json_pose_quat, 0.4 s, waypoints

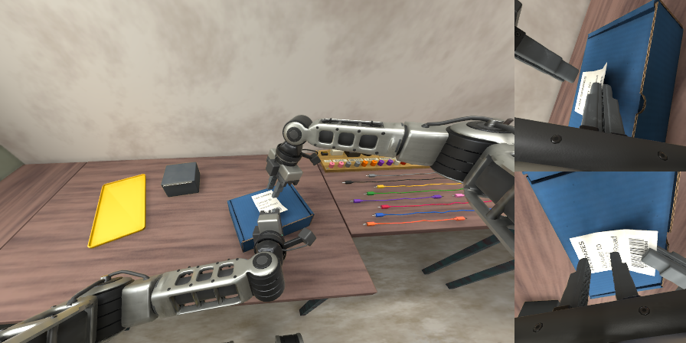R 466 -87 124, -5 24 -97, -96 -28 -2, 26. L 395 -86 101, 86 -27 -43, -48 -15 -87, 0. Base. Camera 122 -7 539, 72 -6 -69, -9 -100 0
{"right": {"position": [0.466, -0.087, 0.124], "rotation": [0.080, -0.796, 0.593, 0.091], "gripper": 0.026}, "left": {"position": [0.395, -0.086, 0.101], "rotation": [0.252, -0.593, 0.601, -0.472], "gripper": 0.000}, "base": [0.000, 0.000, 0.000]}

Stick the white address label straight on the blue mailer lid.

{"right": {"position": [0.460, -0.073, 0.086], "rotation": [0.073, -0.796, 0.595, 0.083]}, "left": {"position": [0.392, -0.087, 0.090], "rotation": [0.252, -0.594, 0.602, -0.472]}}
